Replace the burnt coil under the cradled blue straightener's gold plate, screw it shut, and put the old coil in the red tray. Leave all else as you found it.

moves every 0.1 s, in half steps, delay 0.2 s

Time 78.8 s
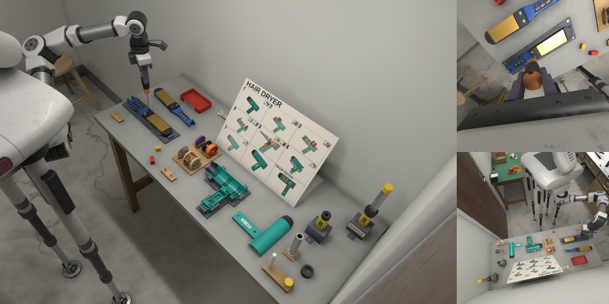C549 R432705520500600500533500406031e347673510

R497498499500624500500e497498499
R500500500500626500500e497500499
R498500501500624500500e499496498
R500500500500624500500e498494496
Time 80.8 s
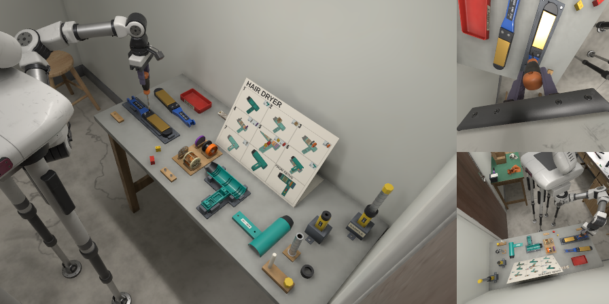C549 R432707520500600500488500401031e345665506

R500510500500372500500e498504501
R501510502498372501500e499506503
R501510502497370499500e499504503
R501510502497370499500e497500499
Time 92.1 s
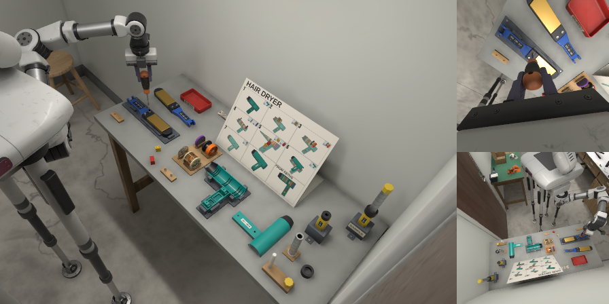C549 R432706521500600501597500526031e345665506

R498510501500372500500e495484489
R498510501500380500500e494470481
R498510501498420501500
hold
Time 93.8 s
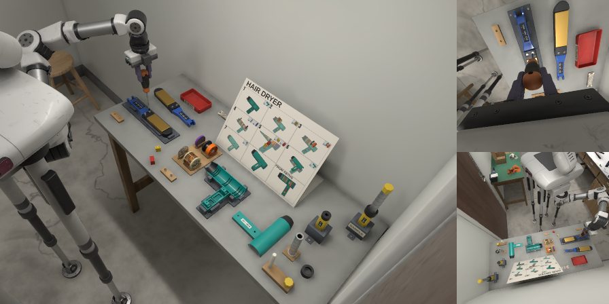C549 R432705521500600500581500559031e346668507

R503498497500626500500e502496499
R501498497500624500500e500498500
R501500497500624500500e500500500
R499502498500624500500e501506502
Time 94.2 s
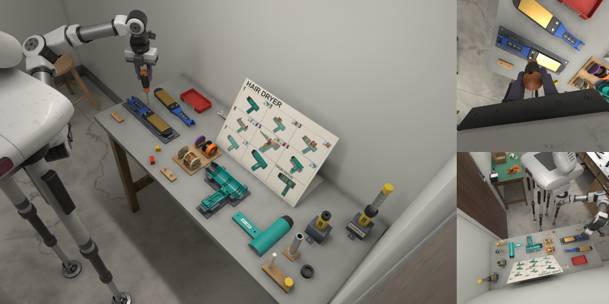C549 R433705521500600500597500478031e348673510

R499500498500626500500e497494497
R499500498500626500500e499506503
R499500498500624500500e497498499
R499500498500624500500e498504501
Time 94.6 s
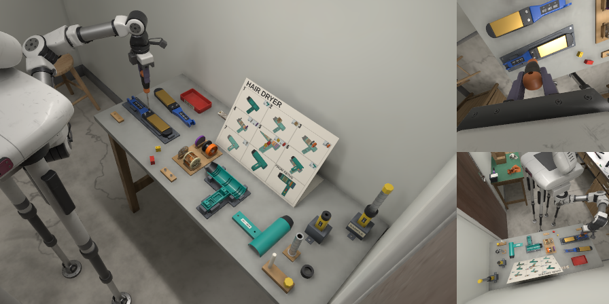C549 R433705520500600500547500412031e347673510

R497498499500624500500e496492495
R497500499500626500500e501506502
R498500501500624500500e497500499
R498500501500624500500e500498500
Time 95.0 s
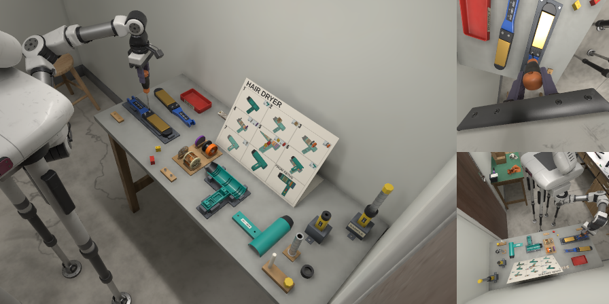C549 R432705520500600500464500407031e347673510

R498500501501624502500e499496498
R498500501501626502500e498494496
R498502501500618500500e500502500
R498508501500578500500
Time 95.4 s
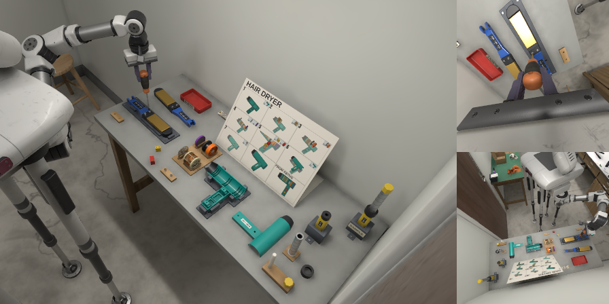C549 R432705520500600500406500465031e347673510

R500518500500526500500
R502516499500458500500
R502510499500408500500
R502510499500380500500e493470485
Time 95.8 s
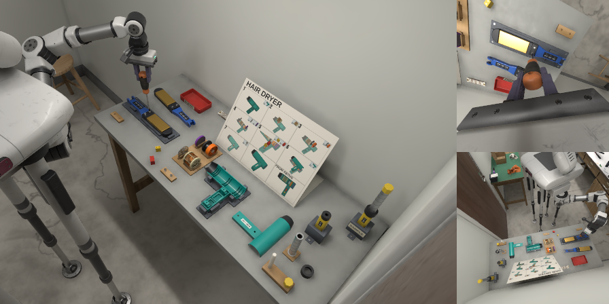C549 R432706520500600500402500520031e346674510

R502510499498374501500e494466483
R503510501498372501500e494464481
R503510501498372501500e498482490
R503510501500372500500e499498498
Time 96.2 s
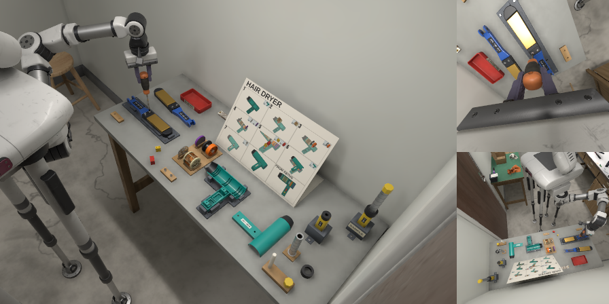C549 R432706520500600500413500452031e345668507

R501510502500372500500e498502501
R501510502500372500500e499504503
R501510502500372500500e499506503
R501510502500372500500e500508504
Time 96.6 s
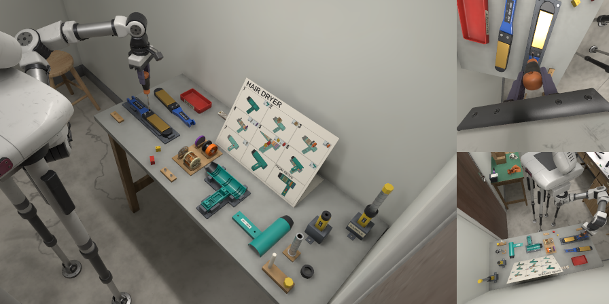C549 R433706520500600500480500402031e346665506

R499510503498372501500e500510504
R499510503498372501500e498502501
R499510503498372501500e499506503
R499510503498372501500e497496497
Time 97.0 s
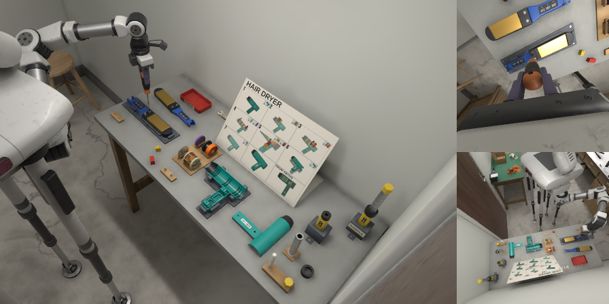C549 R433706520500600500561500421031e346665506

R499510503498372501500e498502501
R498510501498372501500e496506502
R498510501500372500500e497508503
R498510501500372500500e495500498
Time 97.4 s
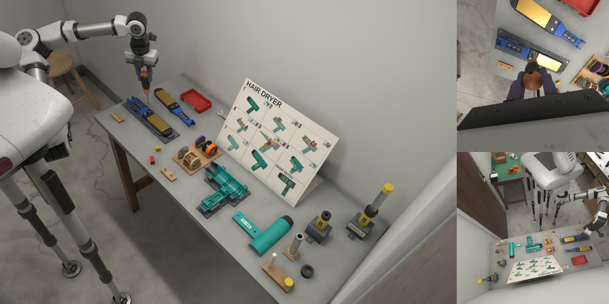C549 R433706521500600500600500495031e346665506

R496510502498372501500e496502500
R498510501497372499500e497498497
R497510499497380499500e495484489
R497510499500420500500
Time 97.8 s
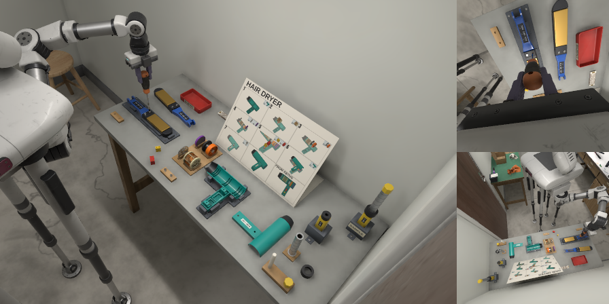C549 R432706521500600501569500573031e345665506

hold
R500510500498492501500
hold
hold
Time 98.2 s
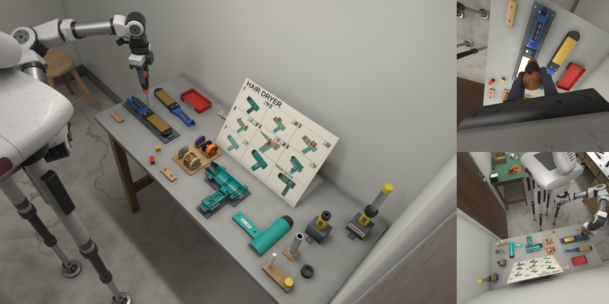C549 R432706521500600501520499598031e344662504

R500500500
R501490502498506501500
R501488502498546501500
R502492499500592500500
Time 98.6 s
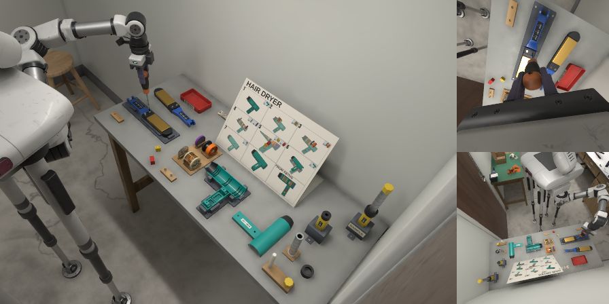C549 R432706521500600500519500598031e345661504

R503498501500618500500
R503500501500624500500e511554530
R502500499500624500500
R501502497500624500500e506526513
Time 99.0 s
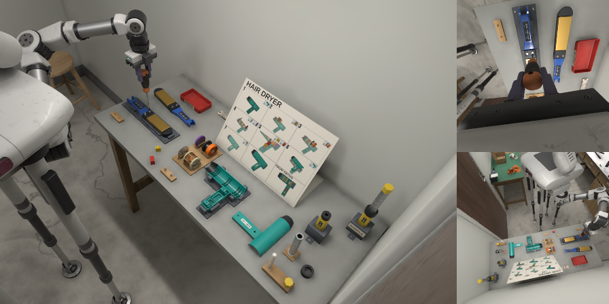C549 R432705521500600500572500569031e346667507

R501500497500624500500e504510505
R501498497500624500500e501494497
R501500497500626500500e501504502
R501500497500626500500e499496498
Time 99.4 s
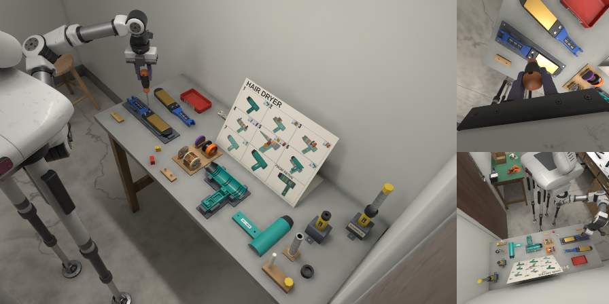C549 R433705521500600500600500491031e348673510

R501500497500626500500e499496498
R499500498500624500500e499496498
R499500498500624500500e498504501
R499500498500624500500e498504501
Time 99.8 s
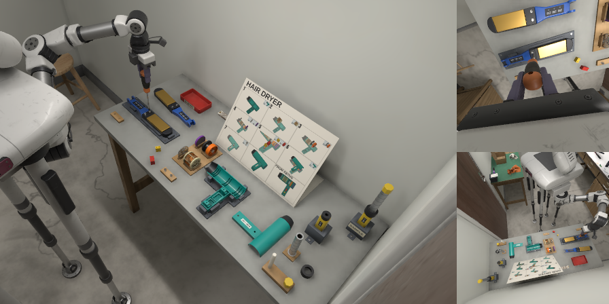C549 R433705520500600500558500418031e348672510

R497500499500624500500e497496497
R497498499500624500500e497500499
R497498499500626500500e497494497
R497500499500626500500e499506503
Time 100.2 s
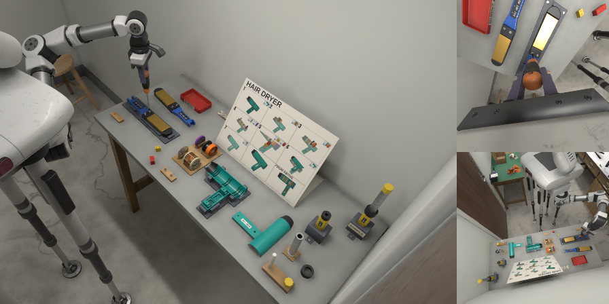C549 R432705520500600500477500403031e347673510

R497500499500624500500e497498499
R498500501500624500500e500502500
R498500501501624502500e499496498
R498502501500618500500e498502501
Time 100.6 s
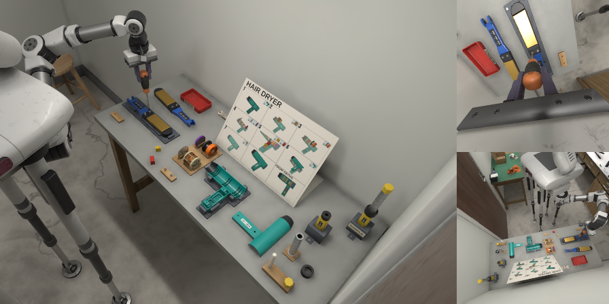C549 R432705520500600500411500454031e347673510

R498510501500578500500
R498518501500526500500
R500516500500462500500e494486492
R502510499499412503500
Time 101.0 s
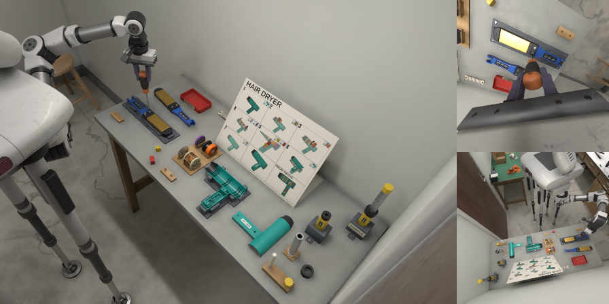C549 R432706520500600500402500518031e346673510

R502510499498386501500
R502510499498380501500
R502510499500380500500e498482490
R502510499498378501500e503502501
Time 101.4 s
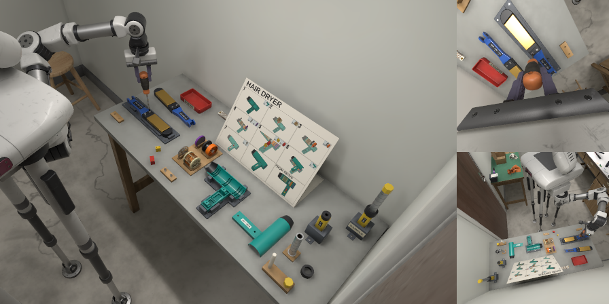C549 R432706520500600500407500462031e345668507

R503510501498378501500e502506504
R501510502498378501500e501502502
R503510501498380501500e502498499
R501510502498380501500e502508504
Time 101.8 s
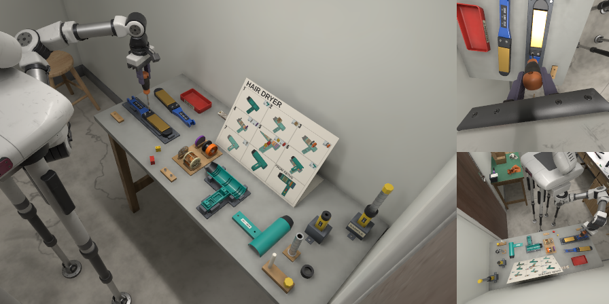C549 R432706520500600500464500407031e345665506

R501510502498380501500e500498500
R501510502498380501500e500506504
R501510502498378501500e501502502
R501510502498378501500e502508504
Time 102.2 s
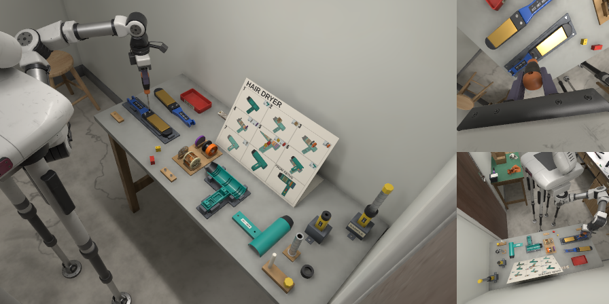C549 R433706520500600500543500410031e346665506

R499510503498378501500e500510504
R499510503498380501500e496506502
R499510503497380499500e496504502
R498510501500378500500e495498498
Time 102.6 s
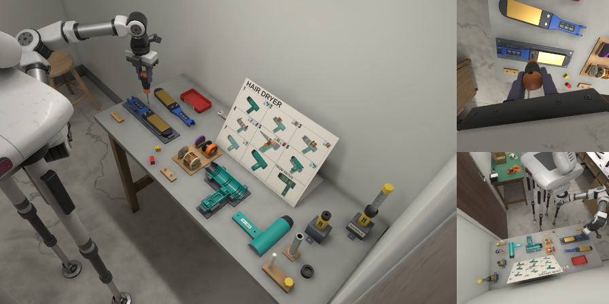C549 R433706521500600500595500470031e346665506

R498510501500378500500e497508503
R496510502498386501500e497502499
R499510503497424499500
hold
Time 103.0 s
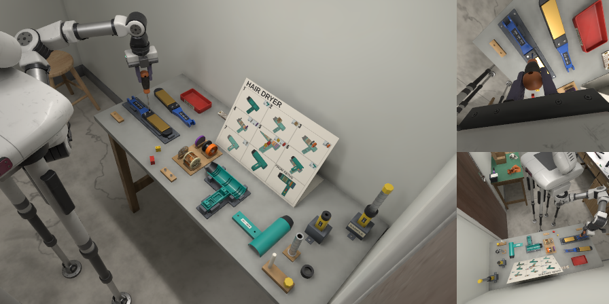C549 R432706521500600501588500548031e346665506

R500510500
hold
hold
R500498500498498501505
R500486500
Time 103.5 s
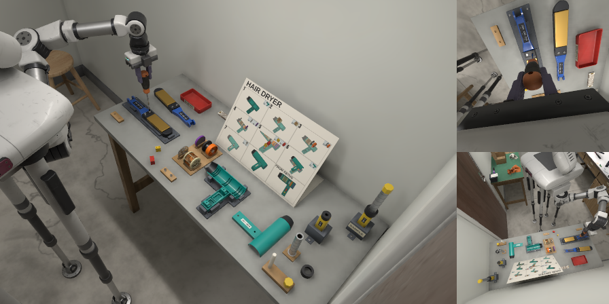C549 R432706521500600500574500567031e345664505

R500474500498502501500
R498468496499510498500
R498470490495532494500
R494472483491558489500
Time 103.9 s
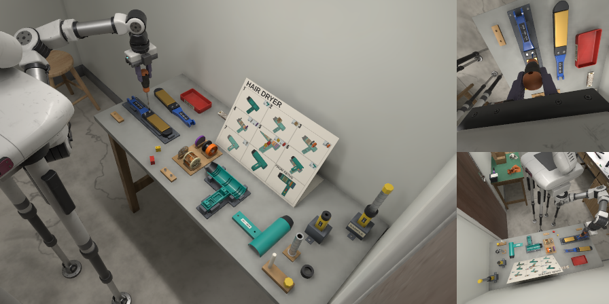C549 R432704521500600500574500567031e346663505

R491484475488582483500
R491496469488598479500
R490506467489604474500e477560517
R491510465491606471500e471540504
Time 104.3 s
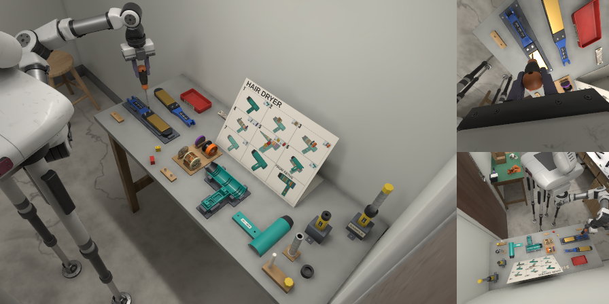C549 R431699518506600494593497537031e344668507

R489512465494604468500e465528496
R490516463496604462500e470544500
R491518465499604459500e467550499
R488522464502602455500e474570505
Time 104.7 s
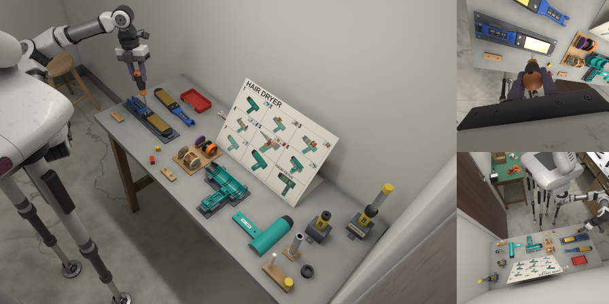C549 R430700511516597480592478468031e338677508

R488522464507600451500
R488524464508598448500e483590506
R490528463510596445500e487592501
R490532463511592442500e490608498
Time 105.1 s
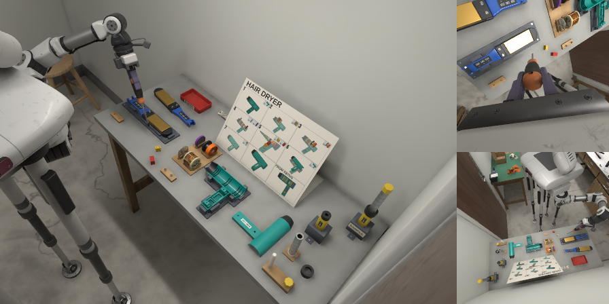C549 R427704504526591467540459418031e333691509

R490542463514590439500e490616491
R490552463515586436500e492612482
R491558465518578437500e495618474
R491562471517568444500e492608468
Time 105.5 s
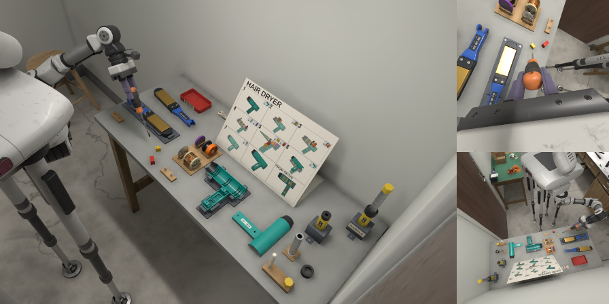C549 R426711496535582454467465412031e331712509

R488568488512548462500e483578466
R483572506507526477500e473550464
R476578524502510490500e457526462
R471584537e459522461
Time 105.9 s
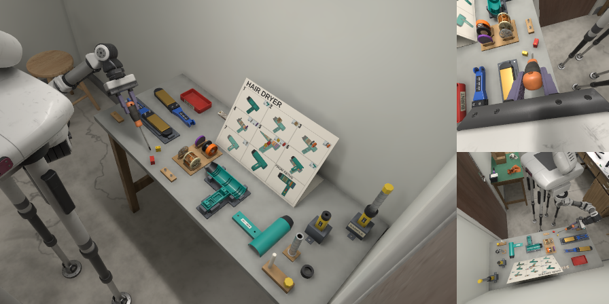C549 R424723490541573445423496436031e329732503

R470590542503502503505e469524466
R474592536e471514469
R481584526503500503500e473506475
R488568516e482510480
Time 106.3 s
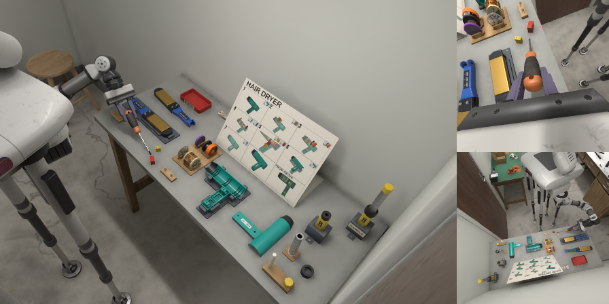C549 R419739496542571444420500440032e322739495

R493544510
R498526505501500502510
R499510503501500502508
hold
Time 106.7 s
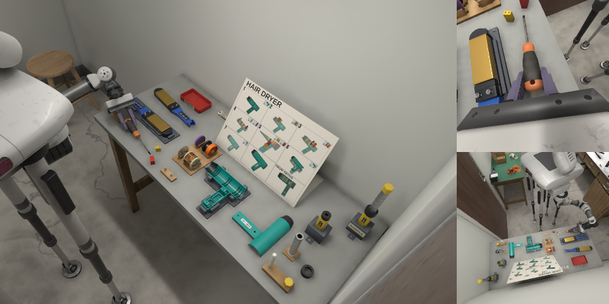C549 R416753500542571444420500440032e318742490

hold
hold
hold
hold
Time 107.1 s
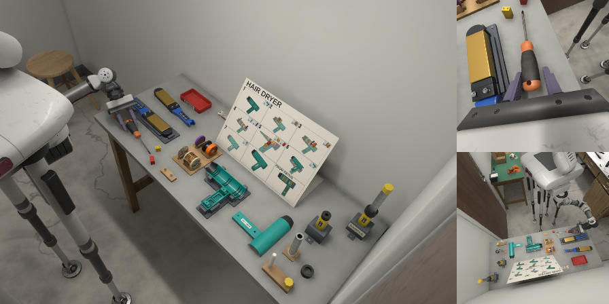C549 R416754500542572444420500440040e318742490

R500488500
R500474500
R500458500
R503454501504504498495
R508454508520522496500
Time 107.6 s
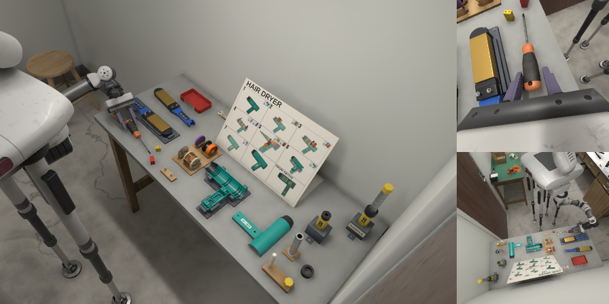C549 R416751500541572444420500440040e318741491

R514462516536542493500e524432548
R522476525551564491495e533404560
R525488532558580492500e539390559
R528496533559592495495e551378556
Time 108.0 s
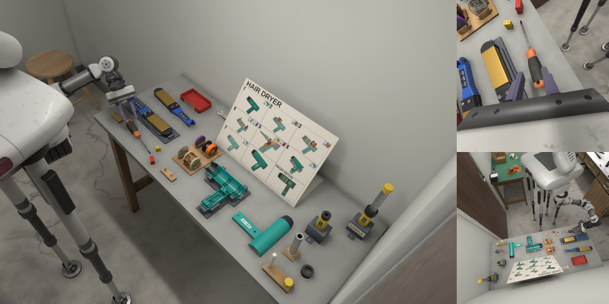C549 R417743503534580450410511457030e321732497

R526496534555596500500e556370547
R530496537546598506495e566376541
R531494539540596511500e576386532
R532494536530582513500e572408523
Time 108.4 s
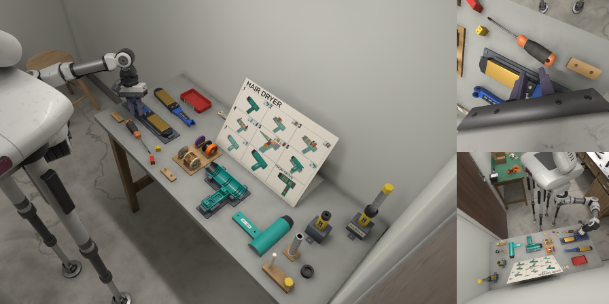C549 R423742509509595471404517524020e330709508

R526494530522562510500e560420511
R516500517511534506500e537450503
R508502508505514502500
R501502502500502500497
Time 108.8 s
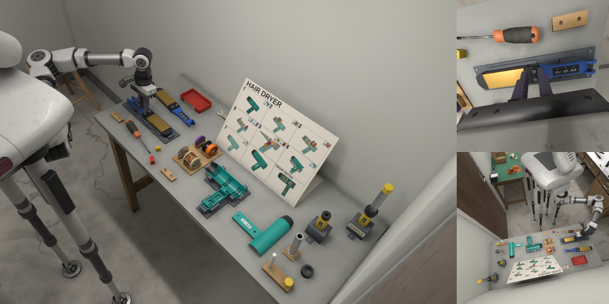C549 R428741516491599489429501571020e343689513

R500502500500500500497
R499502498500500500497
R499500498500500500497
hold
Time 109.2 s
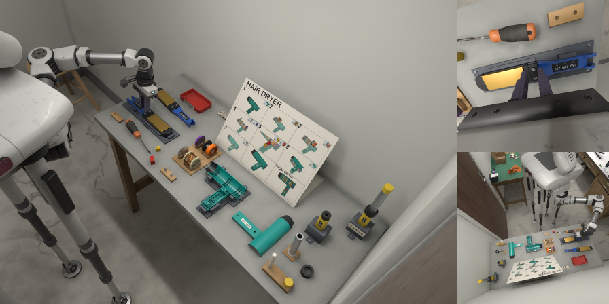C549 R429741517490599491431500572020e345686513

hold
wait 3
R498514501
R498528501500498500500
R498532501
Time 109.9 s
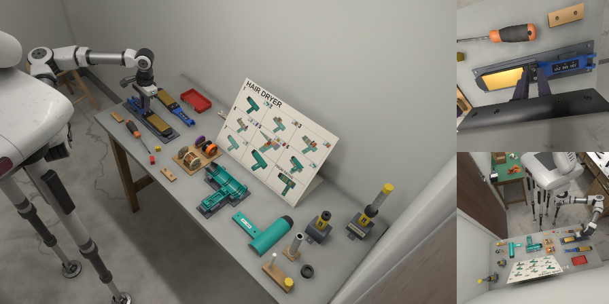C549 R428741517490599490431500572017e345687513

R501526502
hold
R500506500
hold
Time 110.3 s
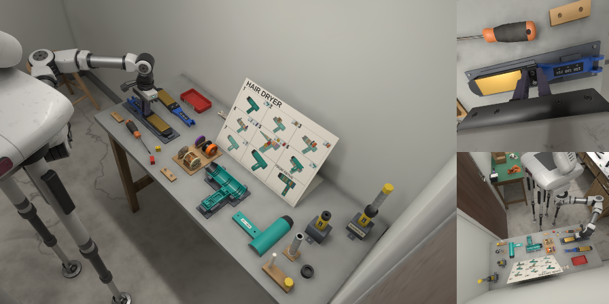C549 R428747517490599490430500572017e345689514

R500500500500500500496
hold
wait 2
R500500500500500500497
hold
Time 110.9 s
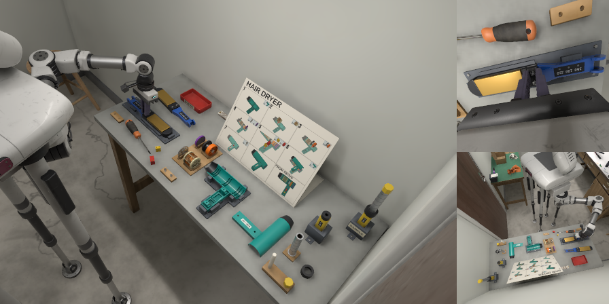C549 R428747517490599490430500572013e345690514

R500500500500500500497
hold
hold
hold
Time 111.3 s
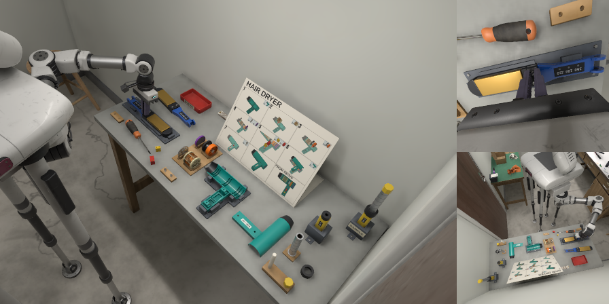C549 R428747517490599490430500572008e345690514

hold
hold
R500496500
R500492500
R500492500
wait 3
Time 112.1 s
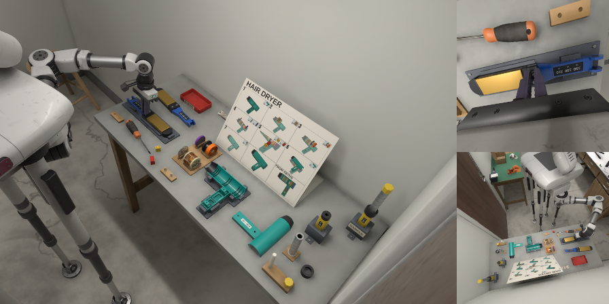C549 R428746517490599490430500572008e345689514

R500488500
R496476500
R469478505
R438490508
R401500514
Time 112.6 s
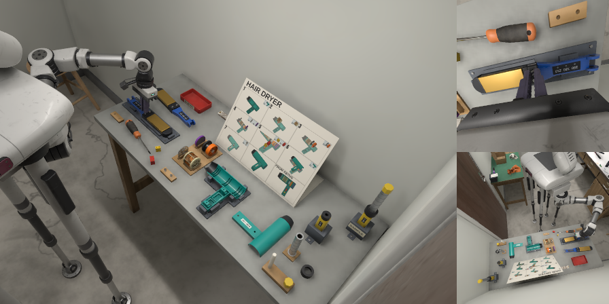C549 R428743517490599490430500572008e345688513

R381502514
R378510515
R392518513
R423524510
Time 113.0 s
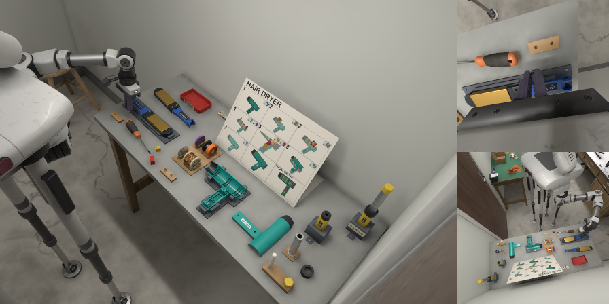C549 R408743519490599490430500572008e329688506

R457520506
R484514503
R496508500
hold
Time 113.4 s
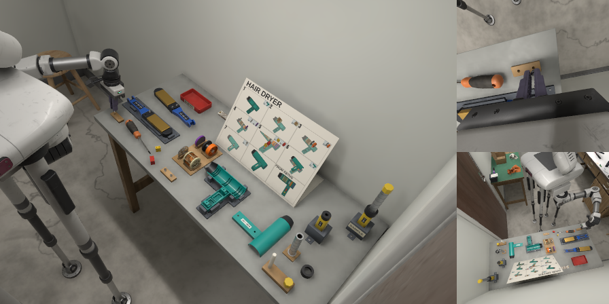C549 R394747521490599490430500572008e315692497

R500502500
hold
hold
hold
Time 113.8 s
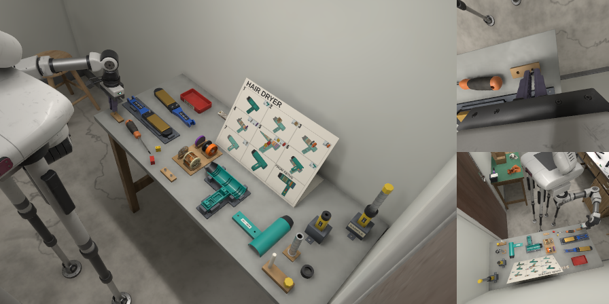C549 R394748520490599490430500572008e315692497

R500502500
R500504500
R500508500
R500510500
R500512500
R500512500
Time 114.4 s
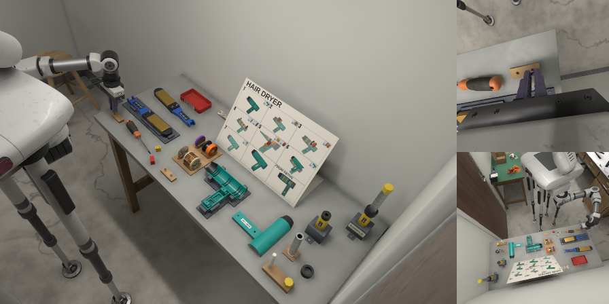C549 R394748520490599490430500572008e315693497

R500508500
hold
hold
R500500500500500500510
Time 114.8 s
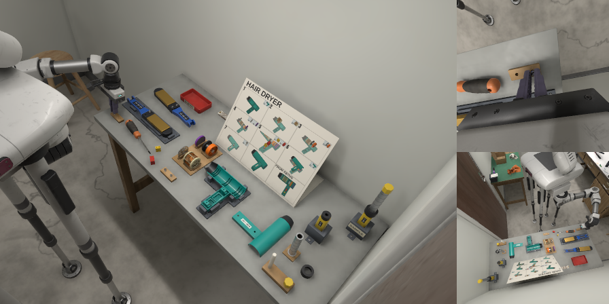C549 R394751520490599490430500572008e315694497

hold
hold
hold
R500498500
R500486500
